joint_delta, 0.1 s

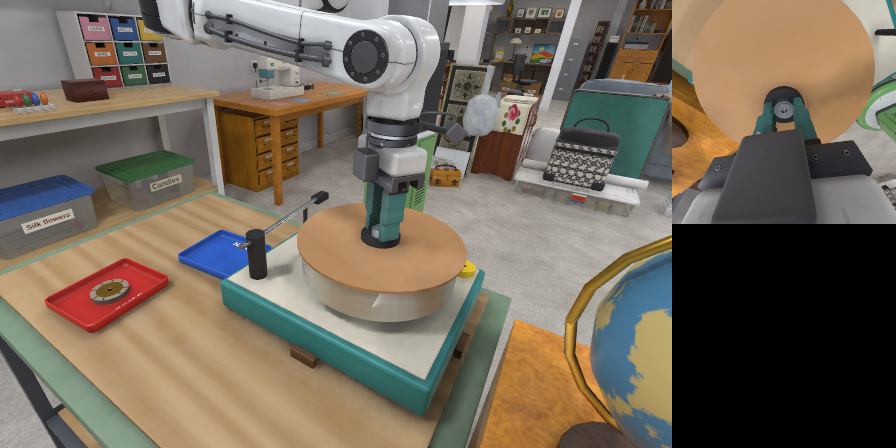R joints -5 82 -100 96 -99 81 -53, 596 381 967, 0 0 -100, -42 -91 0, 28. Torso joints 505. Base. Camera 981 618 1208, -67 -57 -47, -66 75 4

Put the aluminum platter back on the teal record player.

R499493493494493493498473 B500500500
